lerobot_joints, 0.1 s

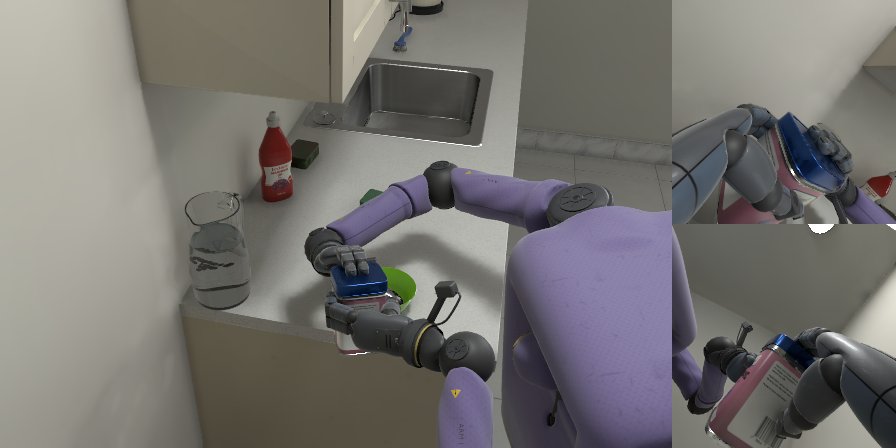R joints 71 57 -74 95 15 64 72, 456 -164 218, -9 97 -22, -2 22 97, 80, tips -2 7 104, 26 103 105, 7 103 105. L joints 76 14 -71 121 16 -66 141, 451 -128 237, 11 -96 -26, -99 -13 3, 67, tips 7 0 105, 26 -83 107, 7 -83 107. Torso joints 327. Camera 551 641 929, -7 -81 -58, -100 8 0
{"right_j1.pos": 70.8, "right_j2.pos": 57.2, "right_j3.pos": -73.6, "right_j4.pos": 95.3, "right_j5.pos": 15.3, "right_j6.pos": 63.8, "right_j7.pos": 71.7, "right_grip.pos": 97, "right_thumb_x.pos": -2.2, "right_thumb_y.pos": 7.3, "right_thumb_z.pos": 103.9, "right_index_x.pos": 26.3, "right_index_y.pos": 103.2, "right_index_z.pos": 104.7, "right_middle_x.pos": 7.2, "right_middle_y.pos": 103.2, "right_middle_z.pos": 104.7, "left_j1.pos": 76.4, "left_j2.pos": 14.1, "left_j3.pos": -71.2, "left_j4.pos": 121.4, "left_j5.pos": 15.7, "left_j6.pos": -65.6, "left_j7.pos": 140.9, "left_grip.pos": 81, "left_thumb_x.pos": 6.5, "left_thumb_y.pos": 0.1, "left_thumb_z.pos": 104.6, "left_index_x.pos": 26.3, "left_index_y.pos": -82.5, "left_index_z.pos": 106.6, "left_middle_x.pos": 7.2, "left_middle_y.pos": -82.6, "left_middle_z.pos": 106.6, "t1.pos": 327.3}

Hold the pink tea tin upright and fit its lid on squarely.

{"right_j1.pos": 70.8, "right_j2.pos": 56.9, "right_j3.pos": -73.9, "right_j4.pos": 95.5, "right_j5.pos": 14.8, "right_j6.pos": 63.5, "right_j7.pos": 71.7, "right_grip.pos": 79, "right_thumb_x.pos": 0.6, "right_thumb_y.pos": 11.5, "right_thumb_z.pos": 104.9, "right_index_x.pos": 26.3, "right_index_y.pos": 96.2, "right_index_z.pos": 106.7, "right_middle_x.pos": 7.2, "right_middle_y.pos": 96.2, "right_middle_z.pos": 106.7, "left_j1.pos": 76.5, "left_j2.pos": 13.7, "left_j3.pos": -71.1, "left_j4.pos": 121.1, "left_j5.pos": 15.5, "left_j6.pos": -65.3, "left_j7.pos": 141.0, "left_grip.pos": 63, "left_thumb_x.pos": 14.8, "left_thumb_y.pos": -34.0, "left_thumb_z.pos": 102.5, "left_index_x.pos": 26.3, "left_index_y.pos": -56.5, "left_index_z.pos": 103.6, "left_middle_x.pos": 8.2, "left_middle_y.pos": -68.8, "left_middle_z.pos": 106.5, "t1.pos": 327.3}
